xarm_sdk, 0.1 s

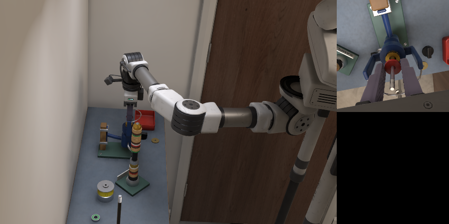R 786 -128 179, -1 0 -100, 18 -98 0, 25. Camera 544 1287 1189, 6 -82 -56, -98 -14 10
arm.set_servo_cartesian([786.4, -127.8, 178.7, -179.7, 0.3, 10.1])
arm.set_gripper_position(191)

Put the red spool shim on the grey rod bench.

arm.set_servo_cartesian([786.4, -128.1, 182.3, -179.8, 0.2, 10.1])
arm.set_gripper_position(2)
